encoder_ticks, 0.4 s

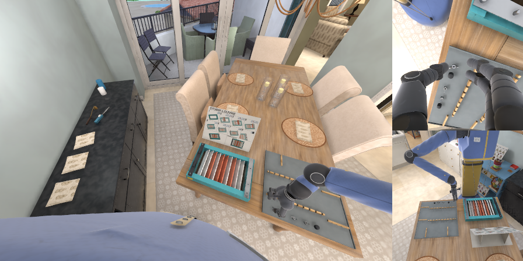R joints 67 61 -107 125 -64 -30 134, 458 -336 110, 0 -1 -100, 97 25 0, 39, tips 0 -31 177, 15 30 178, -15 30 178. Torso joints 928. Base. Camera 128 19 975, 61 23 -76, 35 -94 -1
2814,2742,828,3465,1316,1708,3573,39,0,-31,177,15,30,178,-15,30,178,928,0,0,2048

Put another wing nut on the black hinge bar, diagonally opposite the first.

2770,2777,820,3408,1402,1705,3511,38,0,-31,177,15,30,178,-15,30,178,928,0,0,2048
